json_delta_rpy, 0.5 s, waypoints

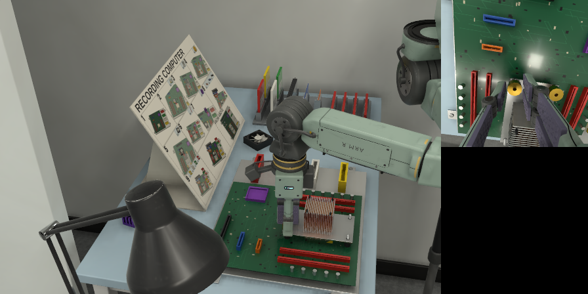R 485 274 62, 0 0 -100, 15 -99 0, 27. Base. Camera 359 1136 809, 24 -81 -54, -97 -26 -5

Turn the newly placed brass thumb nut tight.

{"arm": {"position": {"x": 0.5, "y": -1.1, "z": -0.1}, "rotation": {"roll": 0.0, "pitch": 0.0, "yaw": 65.1}}}
